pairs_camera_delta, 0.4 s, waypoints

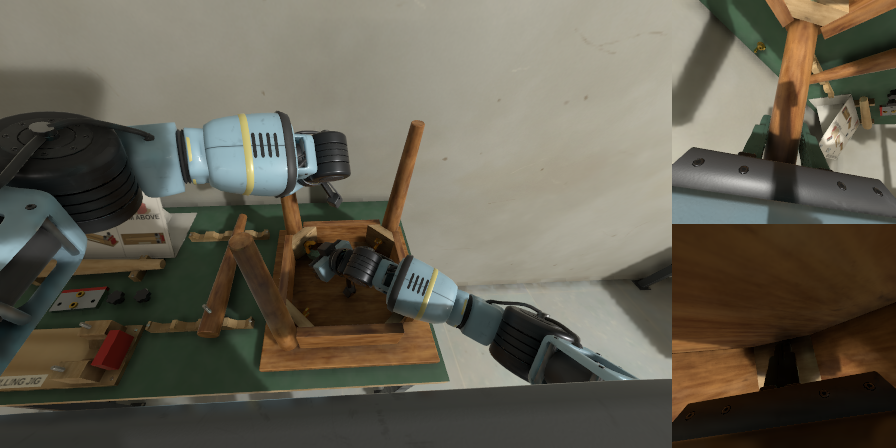R -68 88 689, -61 -3 79, -67 55 -50, 0. L -128 -98 576, -55 6 83, -67 55 -49, 37. Base. Camera 615, 0 -66 -75

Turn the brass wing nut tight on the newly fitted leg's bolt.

R: position x=-12 y=-13 z=-30 | L: position x=+1 y=+7 z=+6 rotation rx=-1.0 ry=+0.5 rz=-0.5 grip=-10 | base forward=+0 left=+0 turn_left=+0.0
